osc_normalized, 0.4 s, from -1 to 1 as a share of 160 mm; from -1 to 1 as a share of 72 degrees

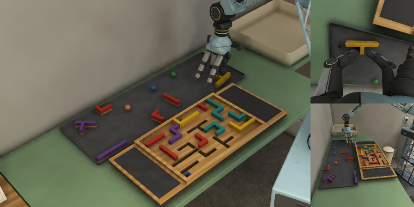R 633 -524 56, 1 9 -100, 18 98 9, 21, tips 0 -23 176, 30 124 157, 0 21 178, -30 124 157. Base. Camera -21 1083 1231, 42 -67 -61, -88 -48 -7

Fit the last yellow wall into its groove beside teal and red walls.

[0.000, 0.009, -0.099, 0.000, 0.000, 0.000, 0.85, 0.000, 0.032, 0.000, 0.000, 0.000, 0.000, 0.000, -0.030, 0.000, 0.000, 0.000, 0.000, 0.000, 0.000, 0.000]
